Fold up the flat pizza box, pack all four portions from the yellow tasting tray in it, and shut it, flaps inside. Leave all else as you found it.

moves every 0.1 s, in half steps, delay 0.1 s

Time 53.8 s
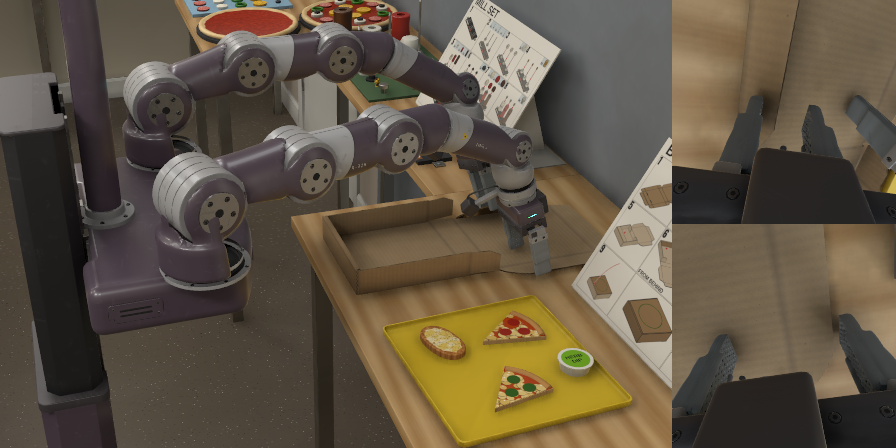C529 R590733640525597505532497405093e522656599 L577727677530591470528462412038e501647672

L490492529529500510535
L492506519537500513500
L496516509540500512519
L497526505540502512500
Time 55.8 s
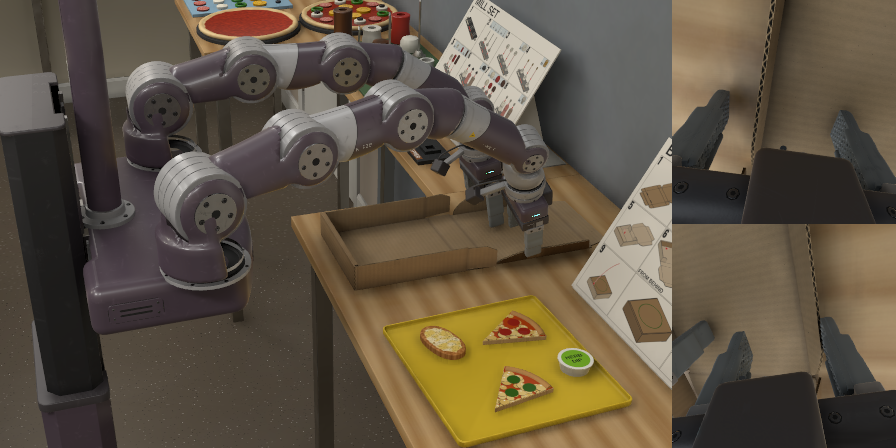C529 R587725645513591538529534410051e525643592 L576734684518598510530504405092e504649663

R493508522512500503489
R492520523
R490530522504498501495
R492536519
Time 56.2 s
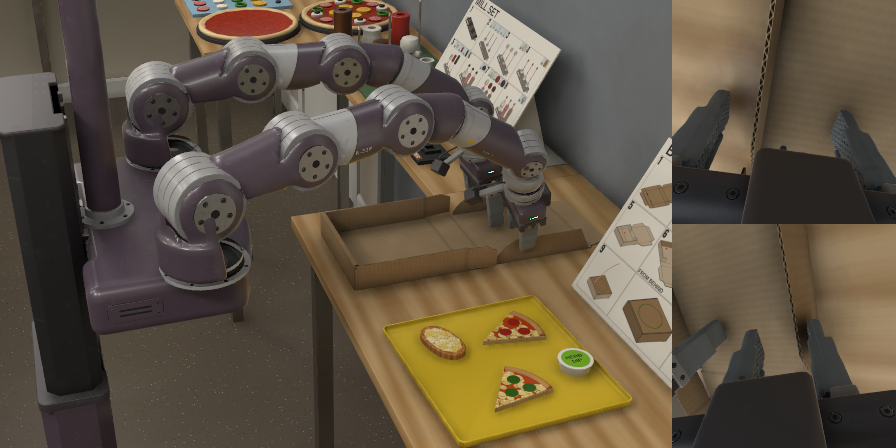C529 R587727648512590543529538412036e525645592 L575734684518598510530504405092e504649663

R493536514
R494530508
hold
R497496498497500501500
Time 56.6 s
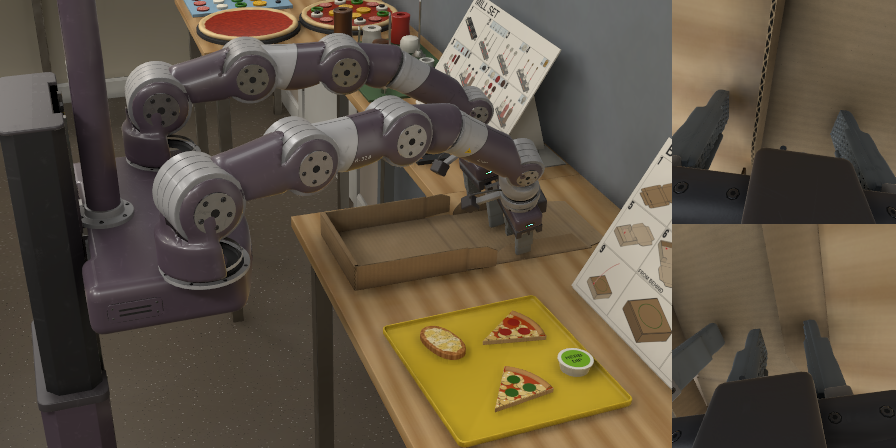C529 R586731651512589543529539413035e525650593 L575734684518598510530504405093e504649663

R495474497494500498493
R488444492491500499500
R478426490488500499483 L495508497
R447448479492498504500 L493494496
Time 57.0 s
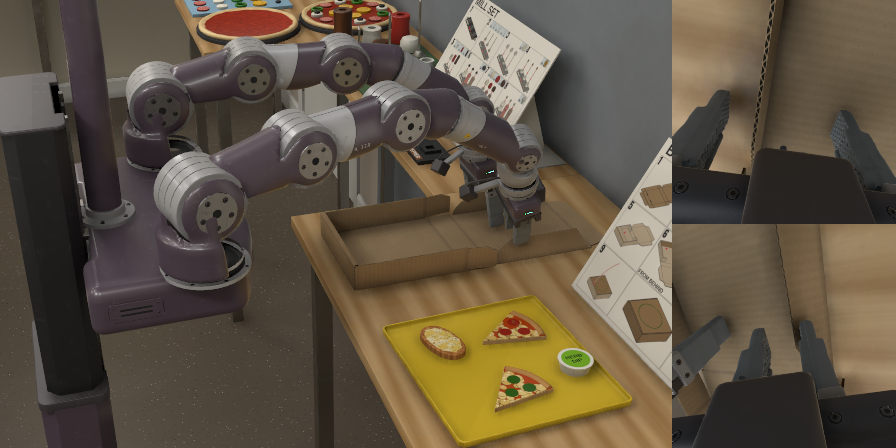C529 R585724650513591539529534411016e524645594 L576734684517598509530504405093e504649663

R414486466496496509486 L494474494
R396508461498496513500 L496442495
R390514459497494515500 L491420499500500500460
R390520462496494517500 L459438504488500499460
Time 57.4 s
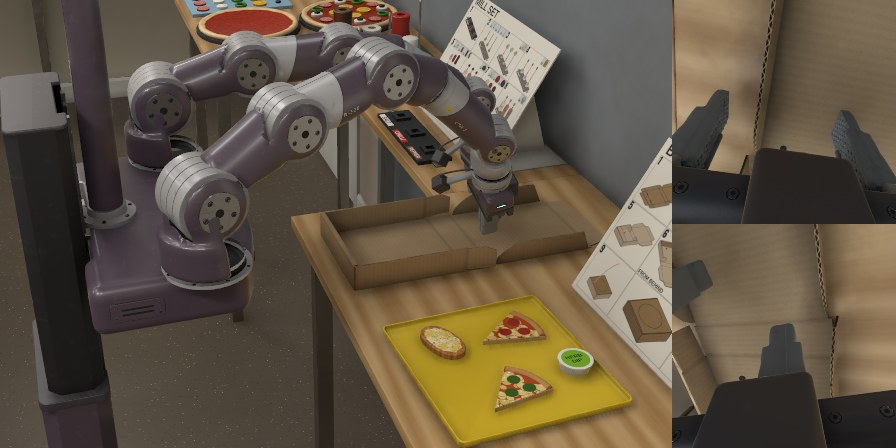C529 R568721644506593537529533410000e518627593 L575726683517598510530505405093e503644662

R394524464496494517500 L428468510475500498460
R399526468496494517500 L413492511471500497461
R406526471494494515500 L417500512471500497460
R429520476497494512500 L437502508477500499484
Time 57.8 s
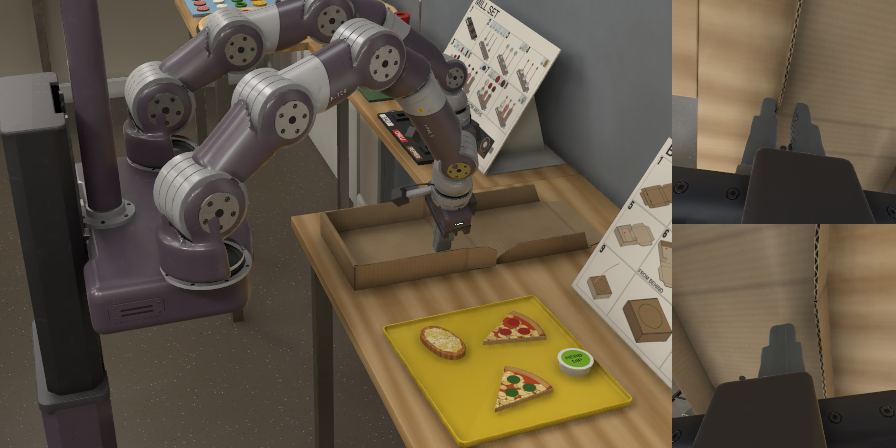C529 R545727636494594534529534411000e513619592 L560720686519598492530487405000e494626669

R452512482497496508500 L456500504483500500500
R475504490 L477500502
R489502495 L489500498497500501500
L497500498
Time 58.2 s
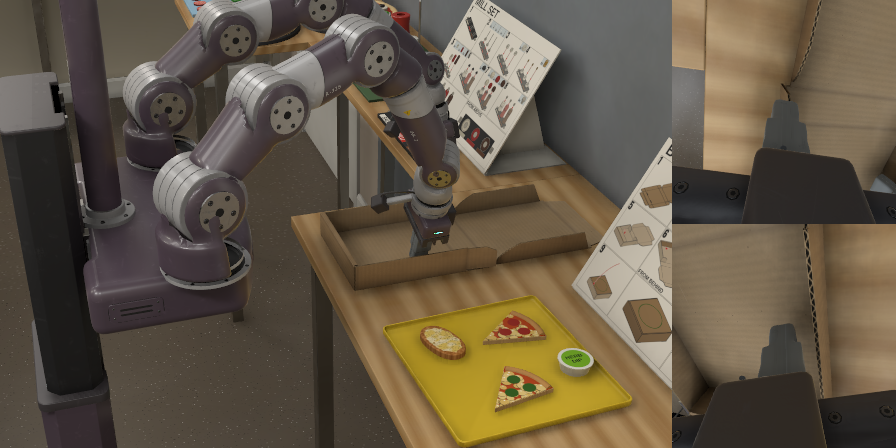C529 R539729634490594533529534411000e511618592 L554721687519597485530480407000e492624672

hold
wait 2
R498498499 L497498501
R500498500
hold
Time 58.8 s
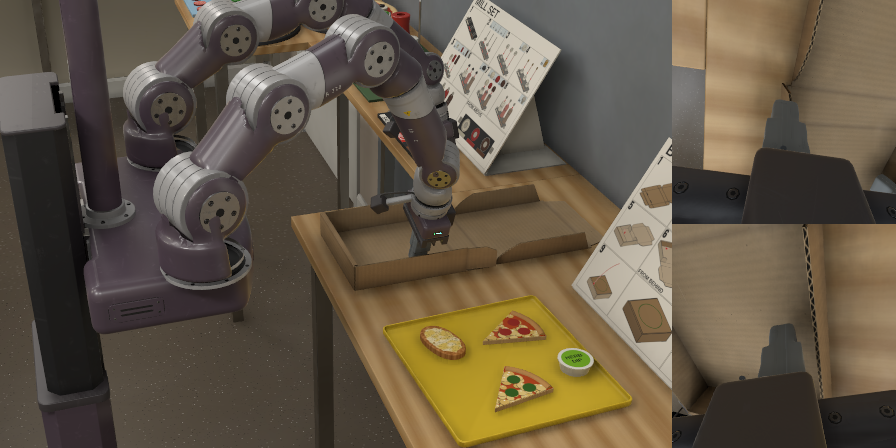C529 R538729634490594532530534411000e511618592 L554721687519597485530479407000e491624673

L497498498
hold
hold
R489510505494500498500 L487510505497500505500
R482522512489498498500 L478526512495502511500
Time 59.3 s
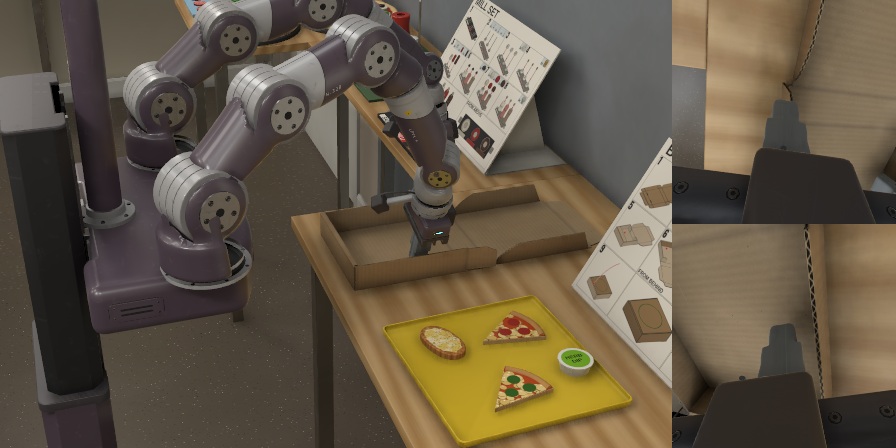C529 R539729634490594532529534411000e511619593 L554721687519597485530479407000e491624673

R484530513489498498500 L483546508494502515500
R491528506 L494554494495504518500
R497516501 L513542470500502514500
R498508496 L525518449506500506500
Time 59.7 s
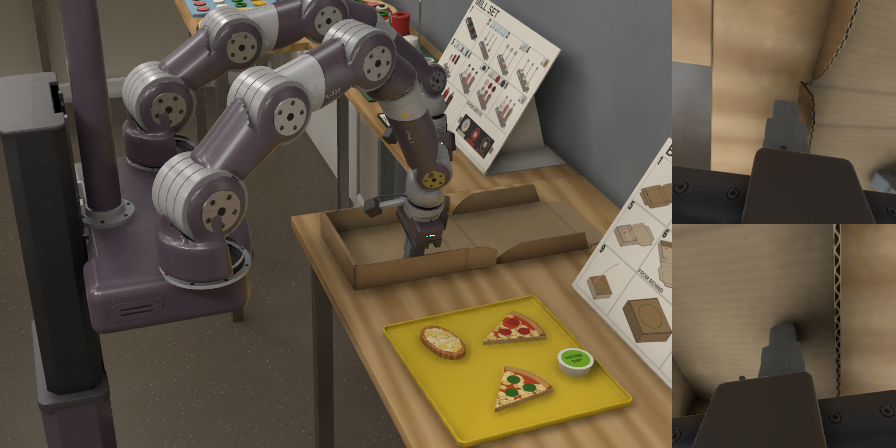C529 R536734637491596526531528409000e511622597 L551729688509598481530479407000e495633675

L515502438509500504500
L496498435511500502500
L474496442511500502500
L456492451508500503500
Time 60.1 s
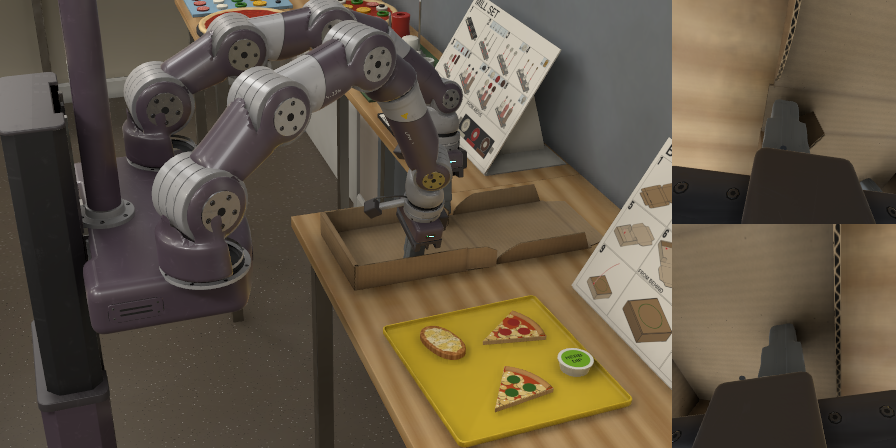C529 R536735637491596527531528409000e511622597 L554732677505599486531485406000e498634667

L441490472506500502500
L436492495505500503500
L444492511
L460494516
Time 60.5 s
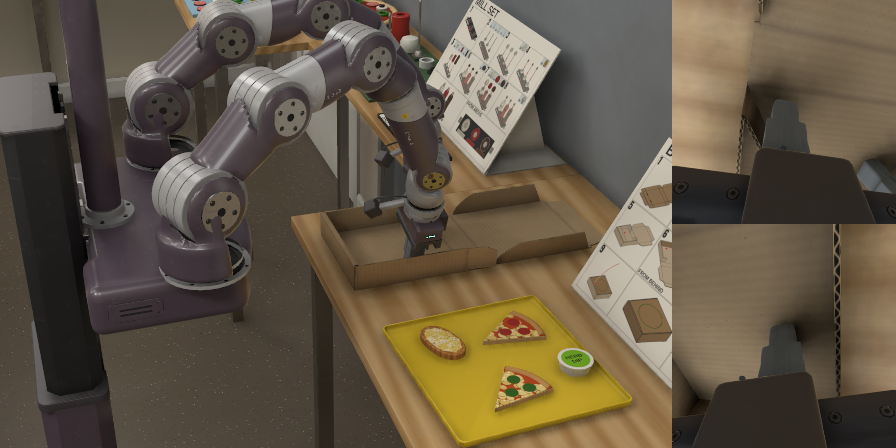C529 R536734637491596527531528409000e511622597 L543731671504600491531491405000e494624663

L468496500497500501500
L471500478492500497500
L471502461486500495500
R498504496 L470506455482500495500
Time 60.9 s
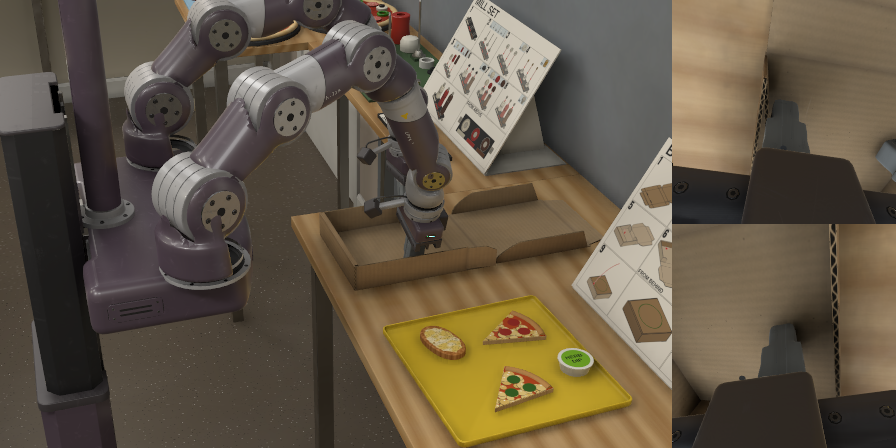C529 R536734637491596527531528409000e511622597 L535730670505599488531487406000e490619664

R501488496 L471512457480500494500
R507466497497500501500 L477516463480500494500
R514436500 L485518473
R526418498498500496500 L491518484494500498500
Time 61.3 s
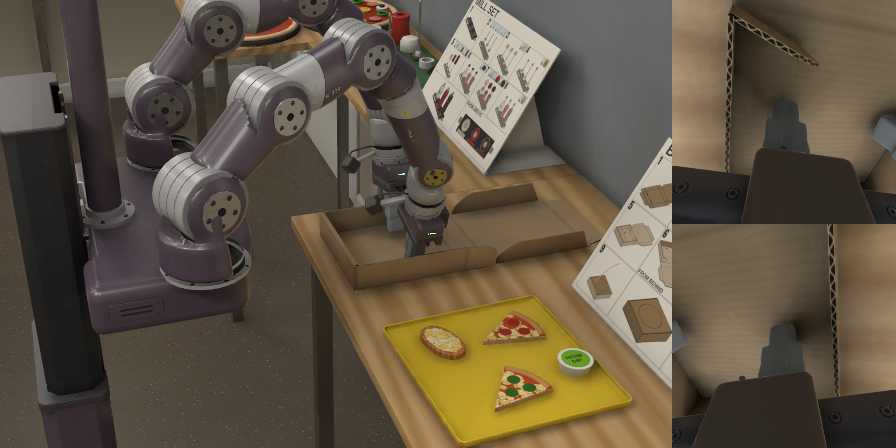C529 R537732637491596526531528409000e510620596 L530733663508597476530475408000e489619664

R555434486498502492500
R584462475498504489500 L496508495
R601486469497504486500
R604496467498502484500
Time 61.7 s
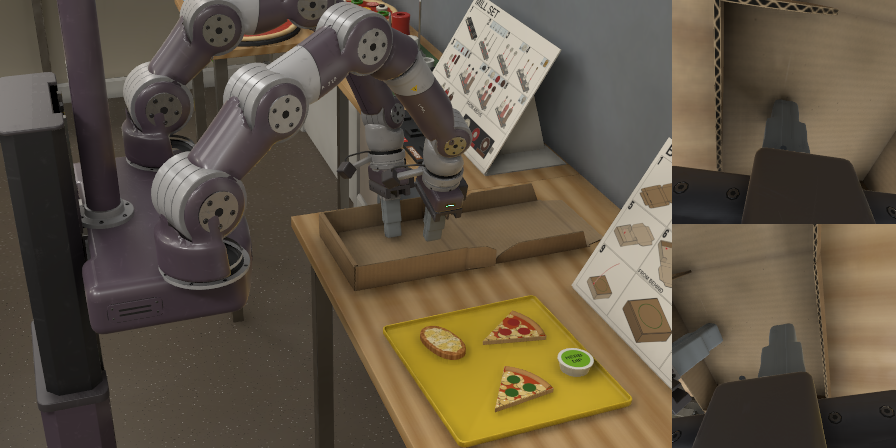C529 R550719634497597525531524408000e512616591 L530734661509596474530472409000e489620665

R597510471498502489500
R582528478497500498500
R554550488496498507500
R523562501495496514500
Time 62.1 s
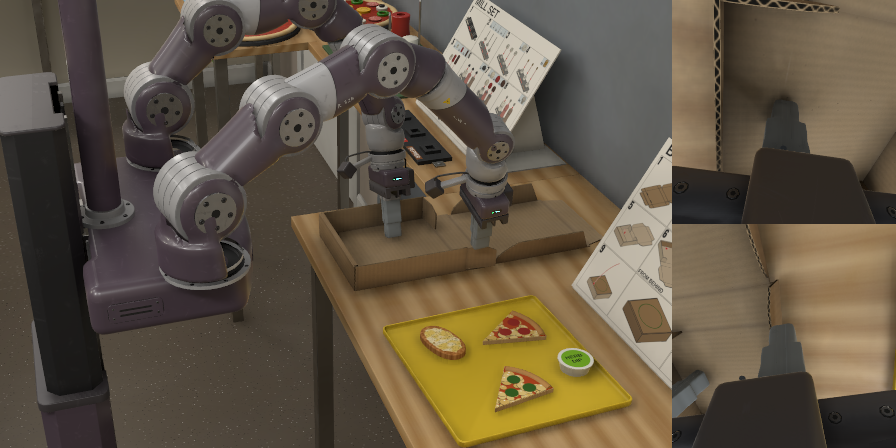C529 R567721629502597523531521407000e519623588 L530734661509596474530473409000e489620665

R504552527494498513500
R494530549492500504500
R479512556491500499500
R463504552491500496500
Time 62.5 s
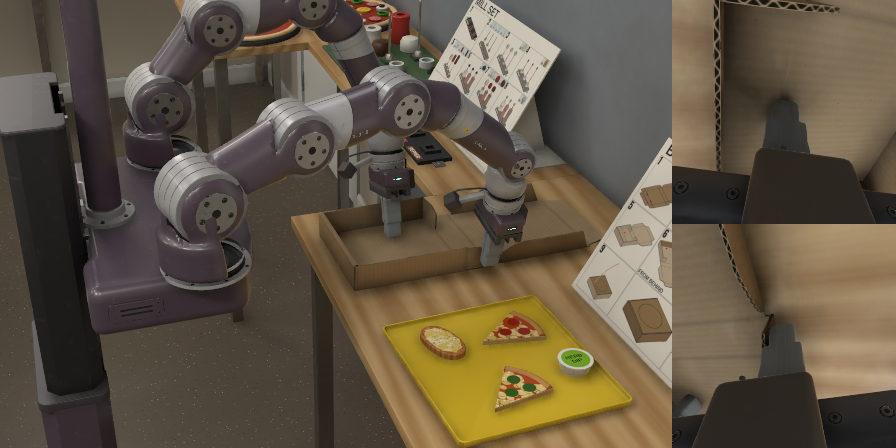C529 R570731634493598518531519407000e523639593 L530734661509596474530473409000e489620665

R445498538491500496500
R436494517491500496500
R434492487492498497500
R441490465494500498500
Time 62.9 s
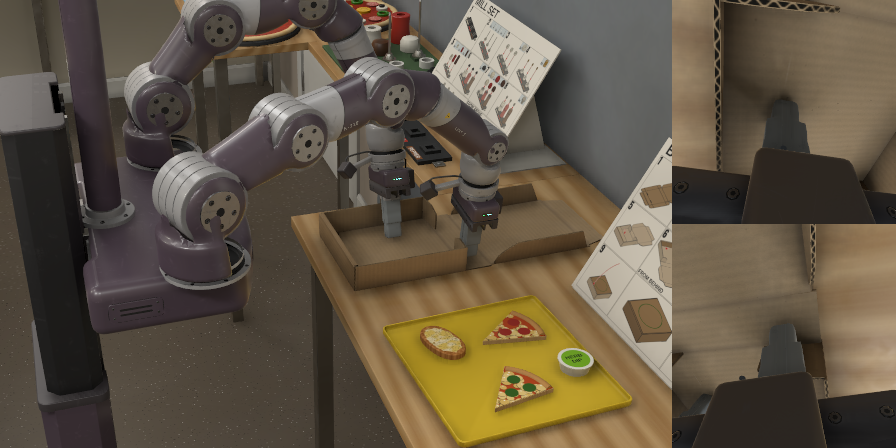C529 R559731642496599510531511406000e515633600 L530735661509596474530472409000e489620665

R461492454
R476494460
R476496474
R467496492502500501500
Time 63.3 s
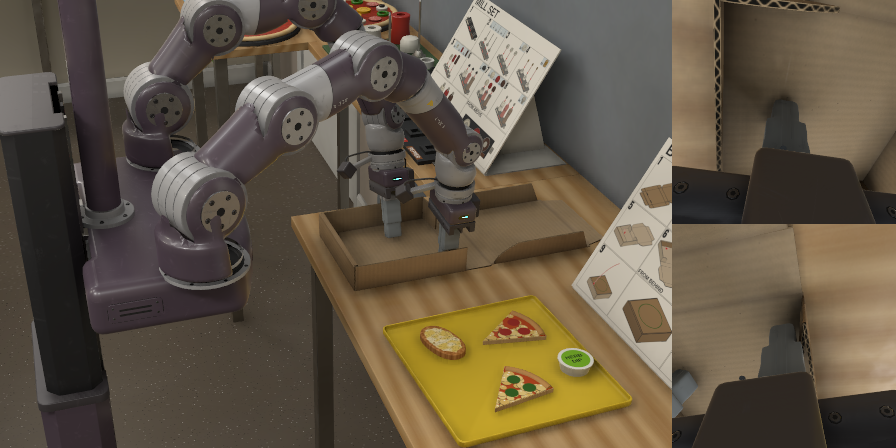C529 R551730635497600509531509405000e513626598 L530734661509596474530472409000e489620665

R456494504505498503500
R452494514509500504500
R458492515509500504500
R467492514509500504500
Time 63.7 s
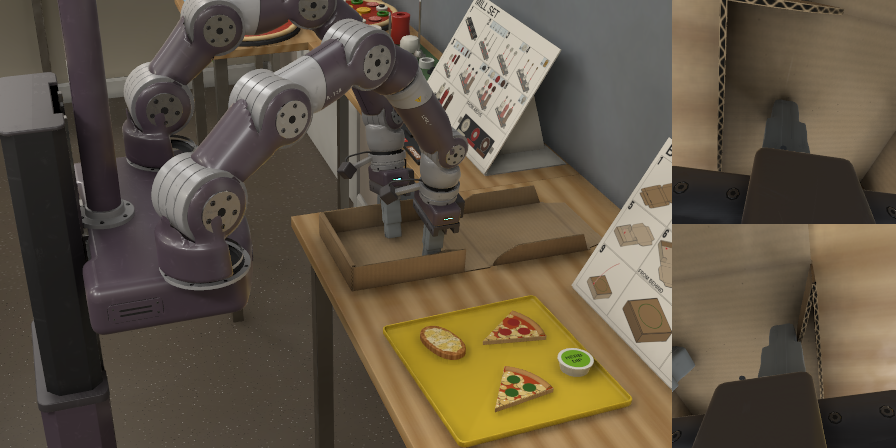C529 R542730635496599513531514406000e509620598 L530734661509596474530472409000e489621665

R480494508
hold
hold
hold
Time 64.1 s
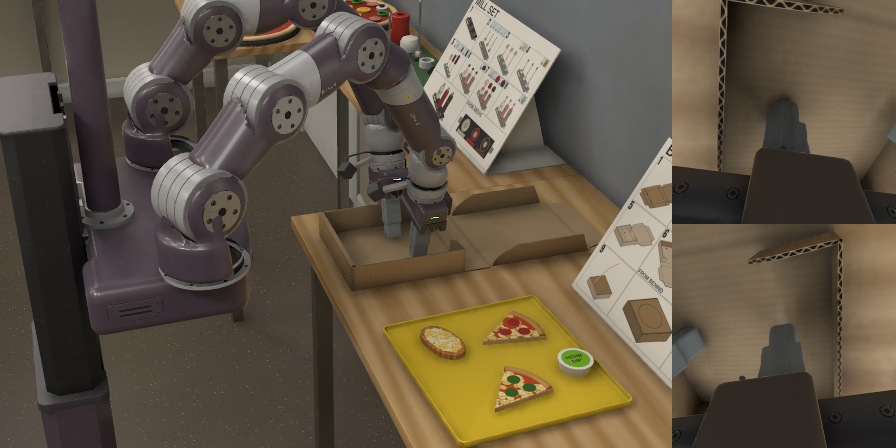C529 R539729637494598516531517407000e508619598 L530734661509596474530472409000e489621665

hold
R500498500
hold
hold
